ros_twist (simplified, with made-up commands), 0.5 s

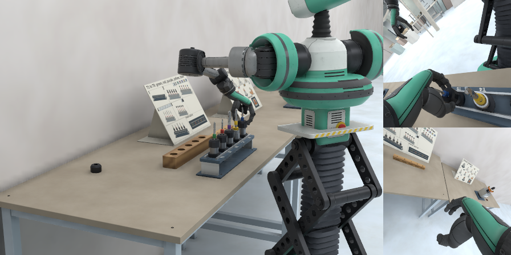R 356 -421 1061, 0 1 -100, 100 9 0, 58, tips 15 10 124, 24 83 125, 6 83 125, -10 40 66, -22 40 59. L 436 47 934, 0 1 -100, 34 94 1, 35, tips 14 -21 124, 23 -71 125, 5 -71 125, -10 -43 56, -22 -42 51. Base. Camera -1479 1286 1473, 86 -45 -24, -46 -89 0

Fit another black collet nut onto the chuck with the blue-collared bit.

right_twist: {linear: {x: 0.000, y: 0.000, z: 0.000}, angular: {x: 0.00, y: 0.00, z: 0.00}}
right_gripper: {position: 0.058}
right_thumb: {thumb_x: 0.000, thumb_y: 0.000, thumb_z: 0.000}
right_index: {index_x: 0.000, index_y: 0.000, index_z: 0.000}
right_middle: {middle_x: 0.000, middle_y: 0.000, middle_z: 0.000}
right_ring: {ring_x: 0.000, ring_y: 0.000, ring_z: 0.000}
right_little: {little_x: 0.000, little_y: 0.000, little_z: 0.000}
left_twist: {linear: {x: 0.003, y: 0.001, z: 0.001}, angular: {x: 0.01, y: -0.01, z: -1.92}}
left_gripper: {position: 0.020}
left_thumb: {thumb_x: 0.000, thumb_y: 0.000, thumb_z: 0.000}
left_index: {index_x: 0.000, index_y: 0.000, index_z: 0.000}
left_middle: {middle_x: 0.000, middle_y: 0.000, middle_z: 0.000}
left_ring: {ring_x: 0.000, ring_y: 0.000, ring_z: 0.000}
left_little: {little_x: 0.000, little_y: 0.000, little_z: 0.000}
cmd_vel: {linear: {x: 0.000, y: 0.000}, angular: {z: 0.000}}
